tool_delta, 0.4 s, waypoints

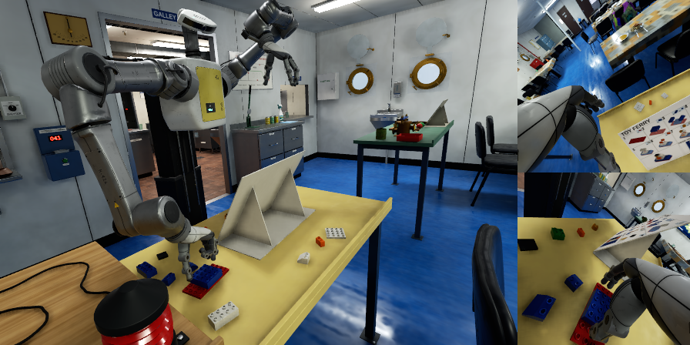R -198 428 624, 2 100 1, 48 -1 88, 79, tips 11 3 134, 26 99 135, 7 98 135, -11 43 71. L 81 -65 1039, -7 99 8, -86 -10 51, 104, tips 9 10 133, 25 -112 135, 6 -113 135, -11 -113 131. Base. Camera 477, -2 27 96, 100 8 0

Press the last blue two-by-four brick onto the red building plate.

R537497467499501468500t499500500i500500500m500500500r500500500 L500500500
